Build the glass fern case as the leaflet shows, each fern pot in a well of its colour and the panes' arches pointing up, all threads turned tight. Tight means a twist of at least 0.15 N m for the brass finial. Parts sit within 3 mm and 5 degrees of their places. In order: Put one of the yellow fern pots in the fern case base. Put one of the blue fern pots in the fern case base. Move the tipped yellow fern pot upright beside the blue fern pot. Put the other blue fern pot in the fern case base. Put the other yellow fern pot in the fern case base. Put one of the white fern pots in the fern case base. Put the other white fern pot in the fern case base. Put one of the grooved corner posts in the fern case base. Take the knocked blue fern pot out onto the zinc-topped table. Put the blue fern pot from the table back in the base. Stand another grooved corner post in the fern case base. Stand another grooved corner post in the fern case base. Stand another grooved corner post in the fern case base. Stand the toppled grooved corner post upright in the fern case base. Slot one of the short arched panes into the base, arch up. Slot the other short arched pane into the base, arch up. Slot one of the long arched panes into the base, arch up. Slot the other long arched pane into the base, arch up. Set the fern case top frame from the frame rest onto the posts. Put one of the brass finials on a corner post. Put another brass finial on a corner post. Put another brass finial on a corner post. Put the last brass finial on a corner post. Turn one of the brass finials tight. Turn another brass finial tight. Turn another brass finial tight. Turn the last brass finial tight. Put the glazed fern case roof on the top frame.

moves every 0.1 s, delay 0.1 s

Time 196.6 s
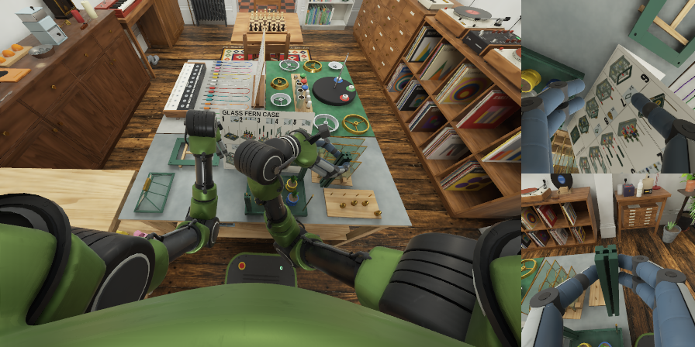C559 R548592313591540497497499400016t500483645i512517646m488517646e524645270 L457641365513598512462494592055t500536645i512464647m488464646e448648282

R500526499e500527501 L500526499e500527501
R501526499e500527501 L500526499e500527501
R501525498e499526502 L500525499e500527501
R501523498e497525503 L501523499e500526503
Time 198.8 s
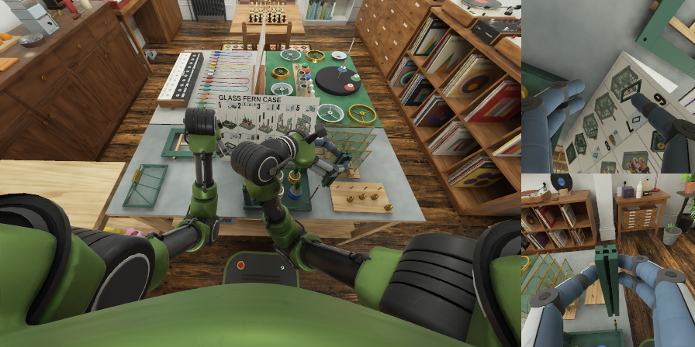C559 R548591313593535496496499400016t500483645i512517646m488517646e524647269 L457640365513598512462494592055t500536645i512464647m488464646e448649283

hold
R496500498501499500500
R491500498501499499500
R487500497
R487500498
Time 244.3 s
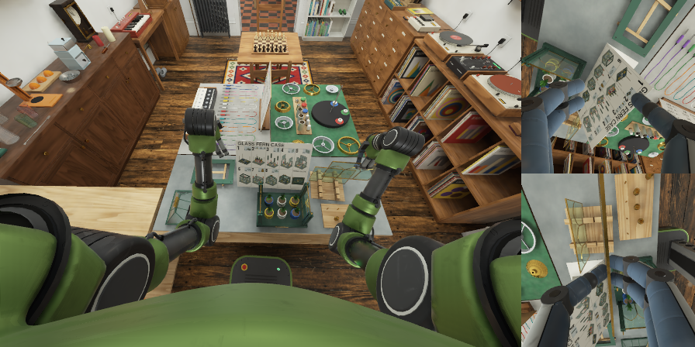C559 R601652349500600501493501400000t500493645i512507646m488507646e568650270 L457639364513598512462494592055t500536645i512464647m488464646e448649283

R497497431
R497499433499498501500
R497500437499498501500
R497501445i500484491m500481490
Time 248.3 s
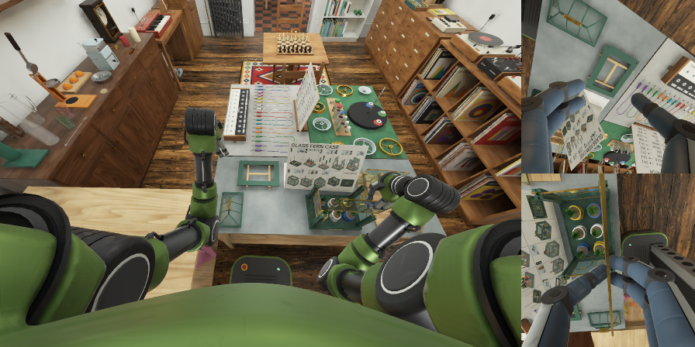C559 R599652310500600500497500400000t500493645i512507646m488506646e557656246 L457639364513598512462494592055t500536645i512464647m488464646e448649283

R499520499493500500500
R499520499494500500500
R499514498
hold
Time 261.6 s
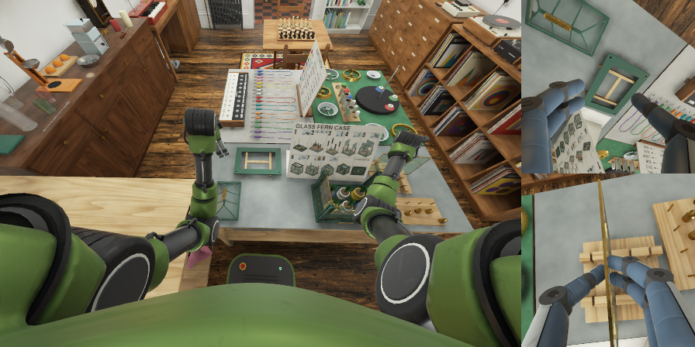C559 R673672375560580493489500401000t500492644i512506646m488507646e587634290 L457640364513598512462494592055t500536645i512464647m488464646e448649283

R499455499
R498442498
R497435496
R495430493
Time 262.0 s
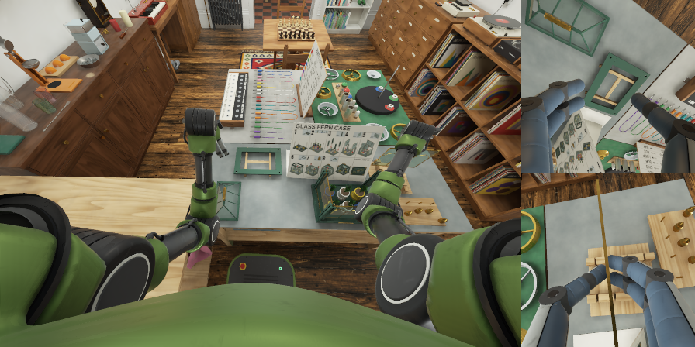C559 R673658375560580494489500401000t500492644i512506646m488506646e588633291 L457640364513598512462494592055t500536645i512464647m488464646e448649282

R494429491
R491430487499500500500
R488431484
R483434479
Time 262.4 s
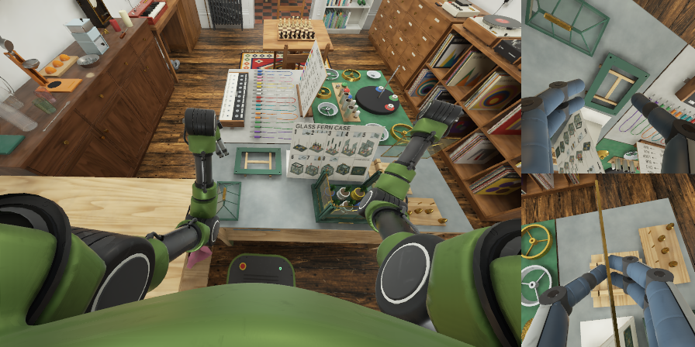C560 R671635372560579494489500401000t500492644i512506646m488506646e590630294 L457640364513598512462494592055t500536645i512464647m488464646e448649282

R477437476
R470442471499500500500
R463449467
R455460465498500500500
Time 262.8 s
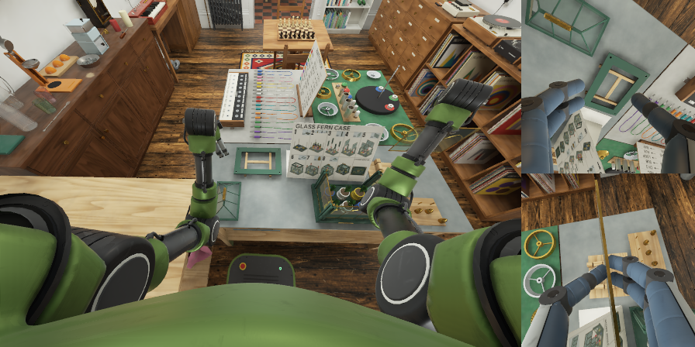C559 R664615364560579494490500401000t500492644i512506646m488506646e591628296 L457640364513598512462494592055t500536645i512464647m488464646e447649282

R449470464498500501500
R442483466498500501500
R438492470498500501500
R434503475497500500500
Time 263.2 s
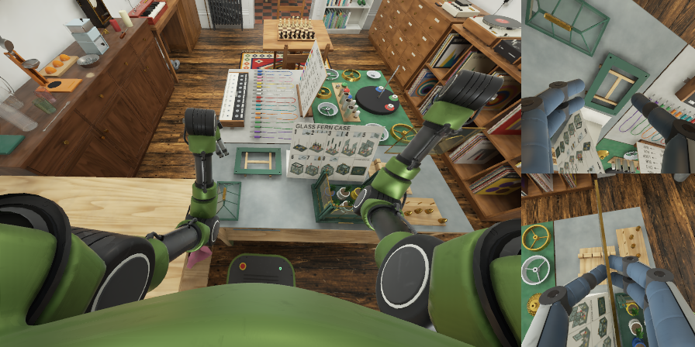C559 R647606353560579493491499400000t500492644i512506646m488506646e587630296 L457640364513598512462494592055t500536645i512464647m488464646e448649283

R433509480
R432516487498500500500t500518490i500485492
R432520492498499501500
R433524498
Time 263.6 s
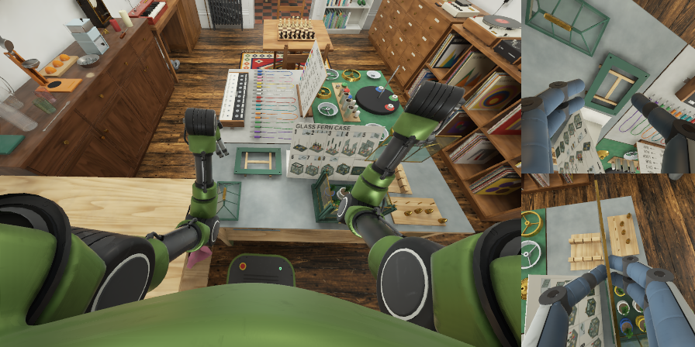C559 R626609347561579492491497400000t500492644i512506646m488506646e575637293 L457640364513598512462494592055t500536645i512464647m488464646e448649283

R436526502498499501500
R442528506498500500500
R451529508
R467529507
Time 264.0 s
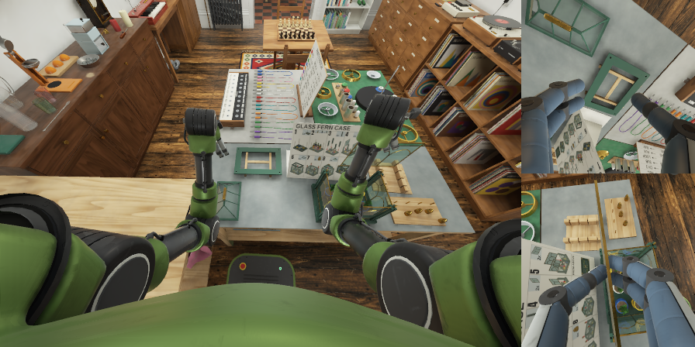C559 R605618348560579491492494400000t500492644i512506646m488506646e563643288 L457640364513598512462494592055t500536645i512464647m488464646e448649283

R483525504
R494517500
hold
hold
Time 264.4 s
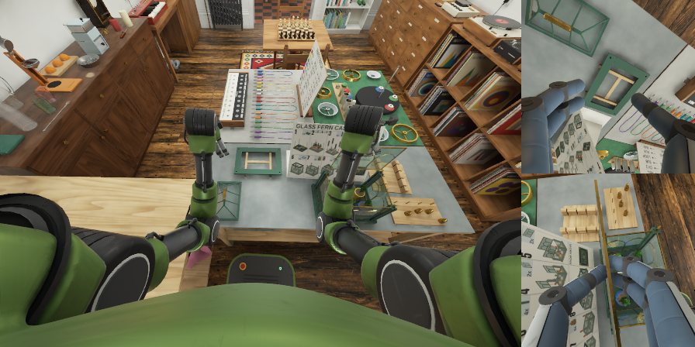C559 R599626349560579490492494401000t500492644i512506646m488506646e558646282 L457640364513598512462494592055t500536645i512464647m488464646e448649283

hold
hold
hold
hold
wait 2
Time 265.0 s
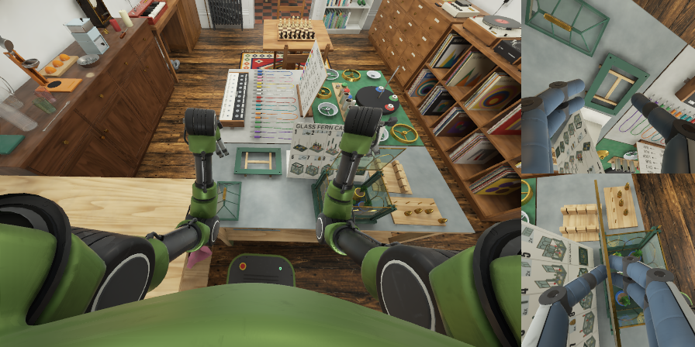C559 R599626349560579490492494401000t500492644i512506646m488506646e558647282 L457640364513598512462494592055t500536645i512464647m488464646e448649283

hold
hold
R500499499
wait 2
R499503498499500500500
R499507497497501500500
R499507497
R499504498
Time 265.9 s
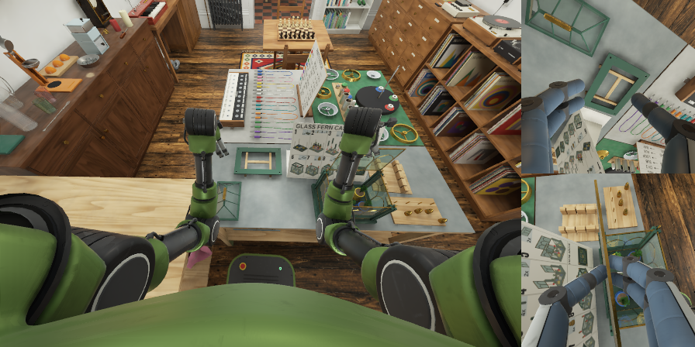C559 R599628349560579489492493401000t500492644i512506646m488506646e558647281 L457640364513598512462494592055t500536645i512464647m488464646e448649283

R499502499t500518491i500484491
R499503499
R500504499
R500505498
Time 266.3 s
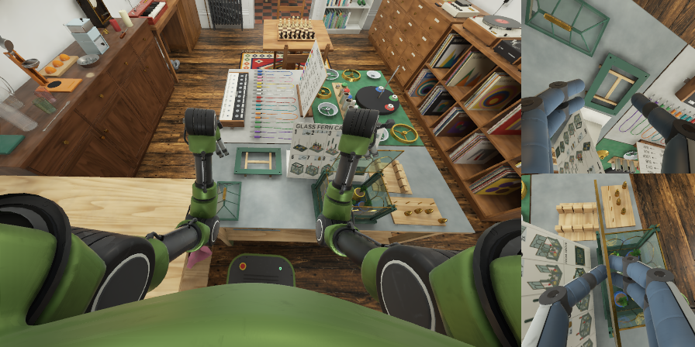C559 R599629349560579487491491401000t500492644i512506646m488506646e557647280 L457640364513598512462494592055t500536645i512464647m488464646e448649283

hold
hold
R499499499
hold
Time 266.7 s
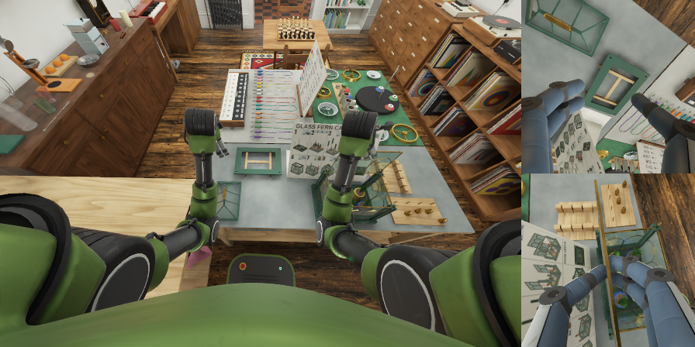C559 R599631349560579487491491401000t500492644i512506646m488506646e557648279 L457640364513598512462494592055t500536645i512464647m488464646e448649283

hold
R499506499
R499516499
R499529498
R499539499
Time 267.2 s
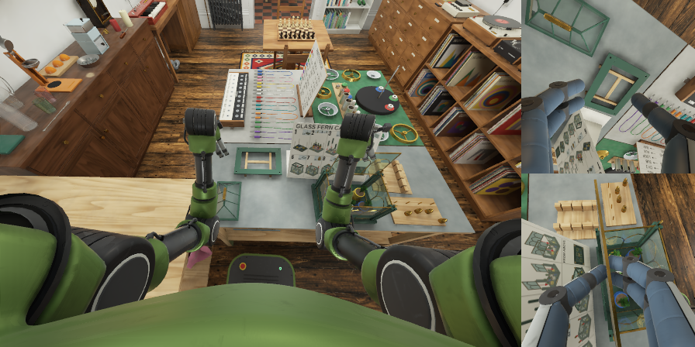C559 R599633349560579487491491401000t500492644i512506646m488506646e557649278 L457640364513598512462494592055t500536645i512464647m488464646e448649283

R499547498
R499551499
R499553498
R499552499
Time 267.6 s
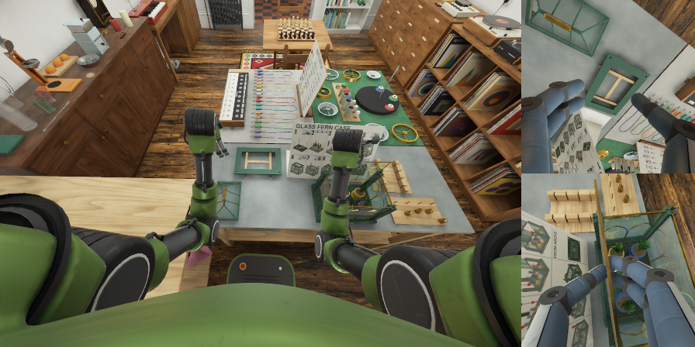C559 R599650349560579487491491401000t500492644i512506646m488506646e556652269 L457640364513598512462494592055t500536645i512464647m488464646e448649283

R499546499
R499538499
R499528499
R499520498
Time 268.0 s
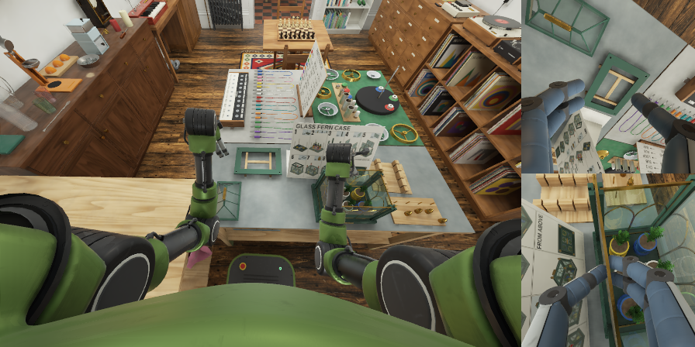C559 R599665349560579487491491401000t500492644i512506646m488506646e555654260 L457640364513598512462494592055t500536645i512464647m488464646e448649283

R500511498
hold
hold
hold
Rt500509496i500492496m500491496 L505506503500502501500t500505500i500496500m500496500
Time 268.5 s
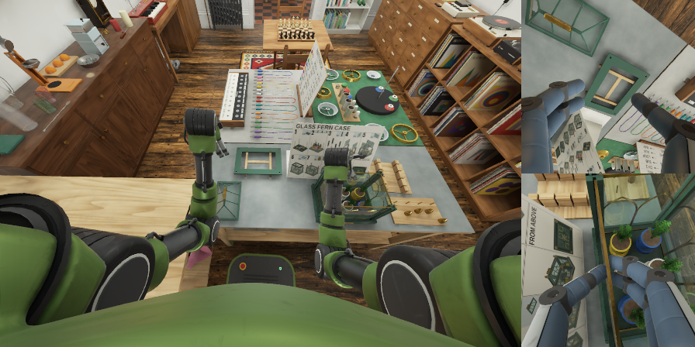C559 R599669349560579488491491401000t500492644i512506646m488506646e555654258 L457640364513598512462494592055t500536645i512464647m488464646e448649283

Rt500501500i500499500m500499500 L512513508499504501500
R500500499t500498500i500501500m500501500 L521522515498506502500i500496500
Rt500497500i500503500m500503500 L528529521498508503500
Rt500497500i500504500m500504500 L533535525498510504500
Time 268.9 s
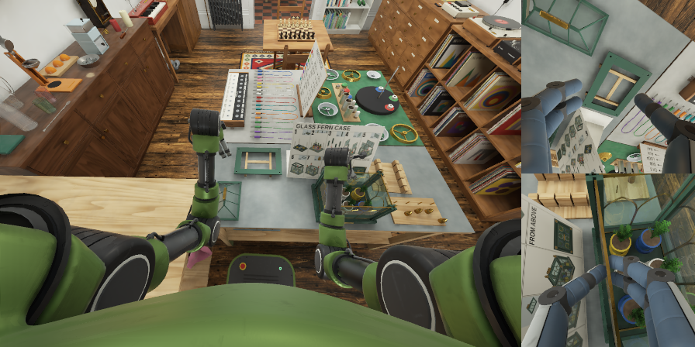C559 R599669349560579487491491401000t500491645i512508646m488508647e555654258 L460643367512599510465494594062t500541645i512461647m488461646e449649283

R500498499t500497500 L536539527498512504500
R500490499t500498500i500503500m500504500 L538541528498512504500
R501481498i500502500m500503500 L539542528498512504500
R507473490499503501500t500498501i500502501 L538543528498512504500
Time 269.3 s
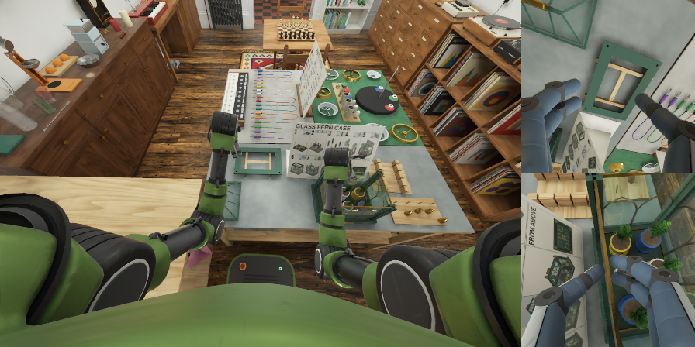C559 R599669349560579487491491401007t500487644i512511646m488511647e555654258 L471656376508599506478496597064t500541645i512460647m488461646e452648285

R515469480497507503500 L538543528498512504500
R525472466495512505500m500501500 L537544528499512503500
R534476455493516506500i500501500 L536544527499511503500
R539481448491519506500 L532544524499510503500
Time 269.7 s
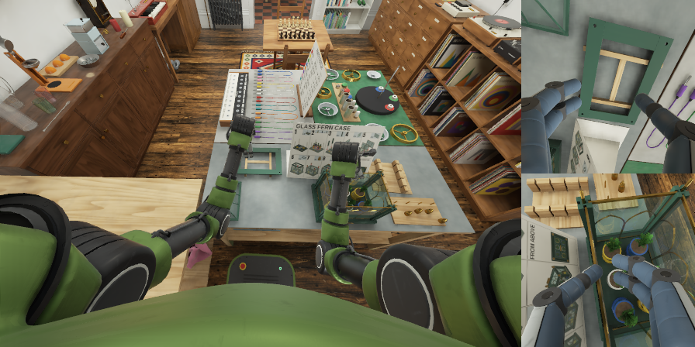C559 R603660344557580482485488402011t500485646i512513647m488513647e556654261 L484670385504600502491499600064t500541645i512460647m488461646e457645289

R542484445490520506500 L527542519499508503500
R542488444490521507500 L518536513
R543490443490521507500 L509529507500503500500
R543491443491521507500 L502518502
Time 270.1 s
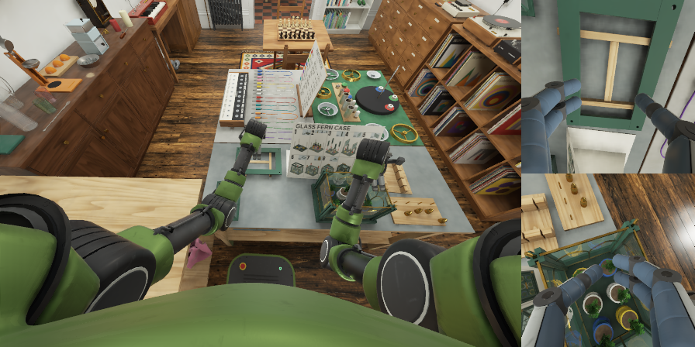C559 R616655326545581463466477409012t500485646i512514647m488514647e561653263 L493685392500600499501501600064t500541645i512460647m488461646e462640295

R543493443490521507500
R543495443490521507500 L499502499
R543498443490521507500 L499500499501500500500
R543501442490520506500
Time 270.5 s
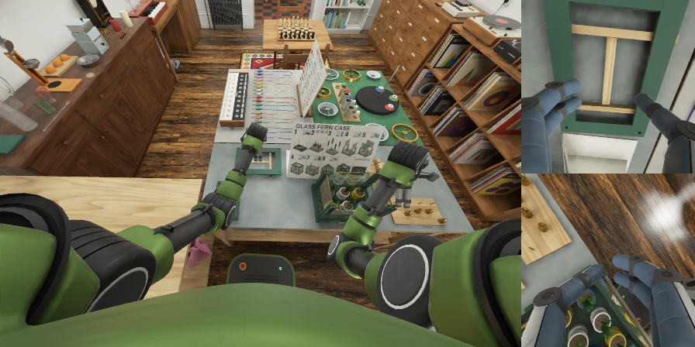C559 R630652307527579445448464423012t500485646i512514647m488514647e568652265 L494689393500600499502501600064t500541645i512460647m488461646e462640295

R543504443491520506500
R542509443491520506500
R541514444491520506500
R539524446491518506500
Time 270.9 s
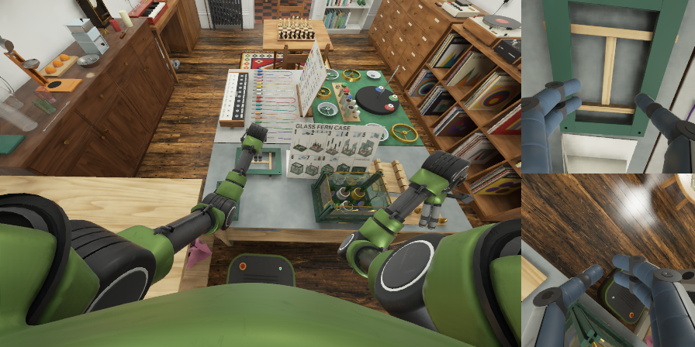C559 R644654288506574433435452441012t500485646i512514647m488514647e577650264 L494690393500600500502500600064t500541645i512460647m488461646e462640295

R536533451492517506500
R529542460493513504500
R521547470495510503500
R512544481
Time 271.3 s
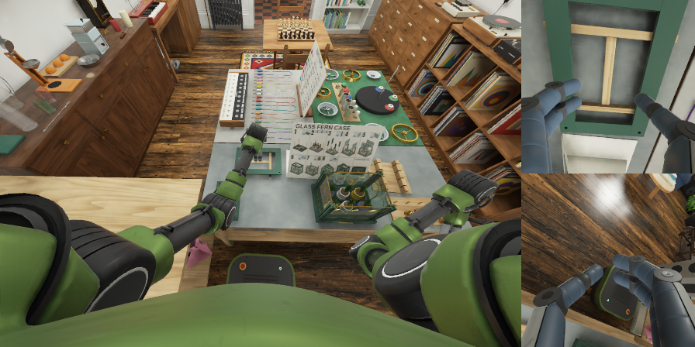C559 R656663272486567427429442460012t500485646i512514647m488514647e584648262 L494690393500600500502500600064t500541645i512460647m488461646e461640295

R505537490499503500500
R501523496
hold
hold
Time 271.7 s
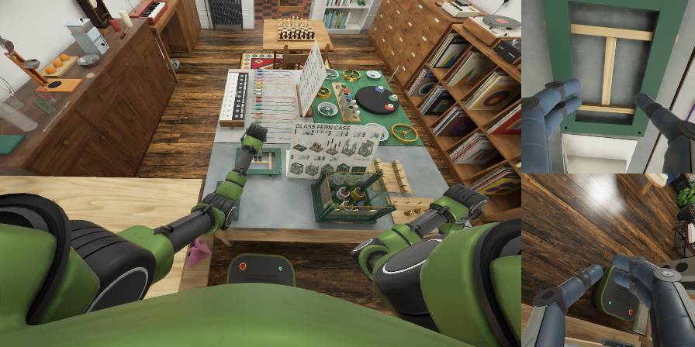C559 R660676267481565426428440466012t500485646i512514647m488514647e584649260 L494690393500600500502500600064t500541645i512460647m488461646e461640295

hold
hold
L499509498
L499521498
L499534498
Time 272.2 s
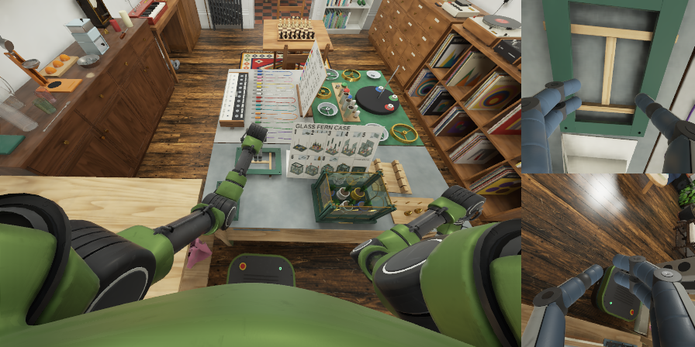C559 R660677267481565426427440466012t500485646i512514647m488514647e584649260 L494690393500600500502500600064t500541645i512460647m488461646e461640295

L499540498
L499537498
L498530499
L499518499
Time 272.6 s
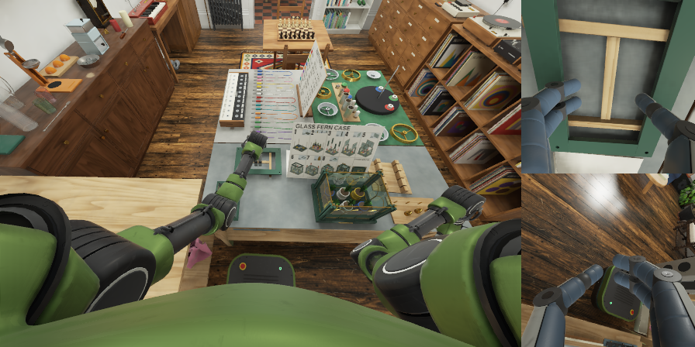C559 R660677267481565426427440466012t500485646i512514647m488514647e584649260 L494701393500600500502500600064t500541645i512460647m488461646e461641295

hold
hold
hold
hold
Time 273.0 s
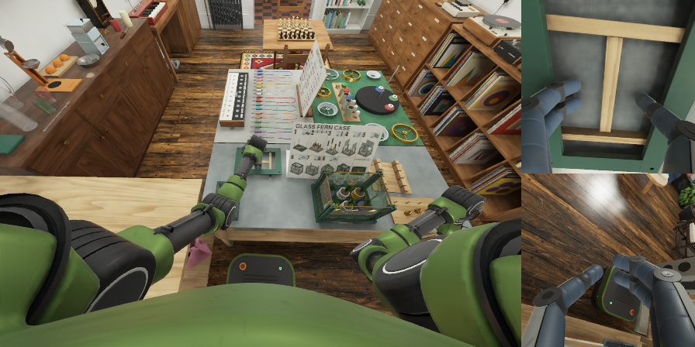C559 R660677267481565426427440466012t500485646i512514647m488514647e584649260 L494707393500600500502500600064t500541645i512460647m488461646e461640295

L499499500t500508500i500492500m500491500
Lt500517500i500483500m500483500
L499499501t500521500i500479500m500479500
Lt500515500i500481499m500483499
L499500501t500518499i500480498m500480498
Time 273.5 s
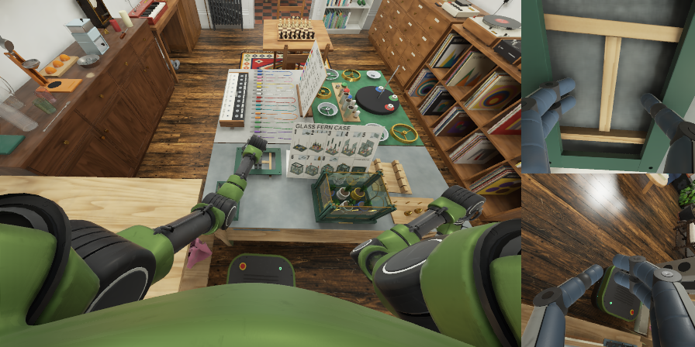C559 R660677267481565426427440466012t500485646i512514647m488514647e584649260 L494707393500600500502500600078t500548646i512452648m488453647e461640296

Lt500522497i500479496m500479497
L499501501t500525496i500477495m500477496
L499501501t500529494i500476494m500476495
Lt500533493i500474493m500474494
L499501501t500536491i500473492m500473493
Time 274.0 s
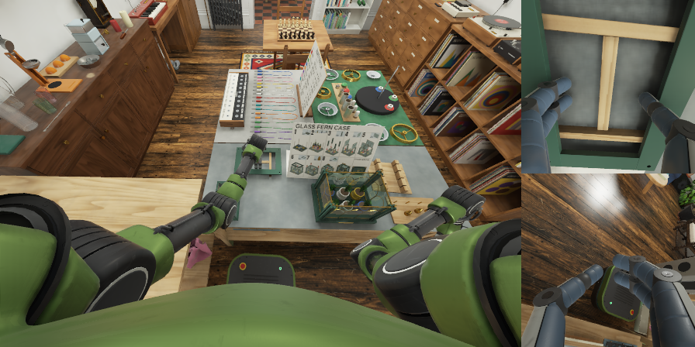C559 R660677267481565427427440466012t500485646i512514647m488514647e584649260 L494706394500600500502500600081t500546648i512448649m488448649e462640297

L499501502t500539490i500471492m500471492
Lt500542488i500469491m500469491
R499499499 L498502501t500545486i500467490m500468490
Lt500547484i500466488m500466488
